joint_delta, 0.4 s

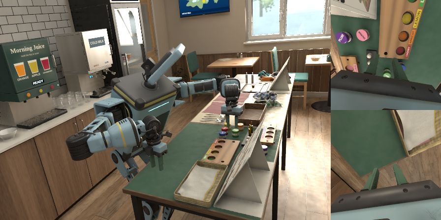R joints 120 66 -84 128 94 -95 -28, 400 -286 136, 0 -1 -100, 100 1 0, 41. L joints 121 51 -86 108 94 -96 -26, 490 254 145, -1 0 -100, -99 -12 1, 38. Torso joints 379. Base. Camera 1185 -988 769, -66 67 -33, 74 66 -12

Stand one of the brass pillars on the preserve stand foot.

R498500498499498501500500 L485576513442482490411497 B500500500
